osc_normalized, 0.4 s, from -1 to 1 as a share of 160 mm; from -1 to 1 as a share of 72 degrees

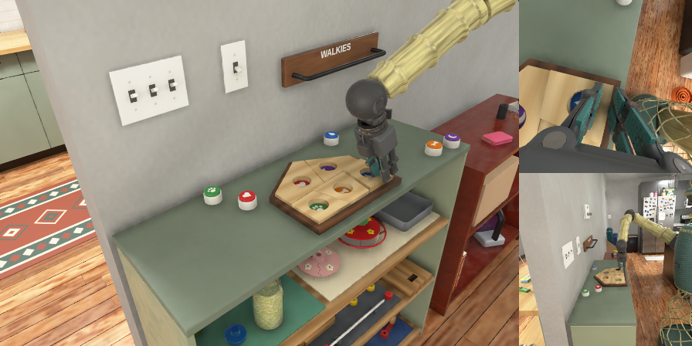R 575 -199 54, -8 -40 -91, -98 18 0, 21. Base. Camera 199 622 582, 60 -60 -52, -73 -68 -5

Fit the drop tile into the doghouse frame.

[-0.003, -0.001, -0.043, -0.001, -0.002, 0.000, 0.79, 0.000, 0.000, 0.000]
